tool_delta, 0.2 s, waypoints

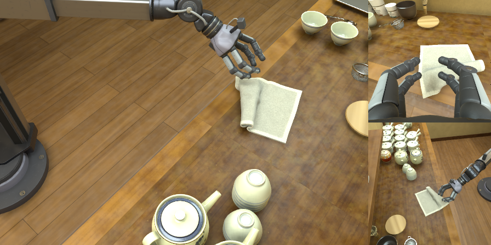R 208 705 753, 76 57 -31, -39 2 -92, 36, tips 18 -26 147, 18 26 147, -18 26 146, -18 -26 146. Camera 791, 1 79 61, 100 -1 0

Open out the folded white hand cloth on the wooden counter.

R509546510505500499500t500500500i500501500m500500500r500499500
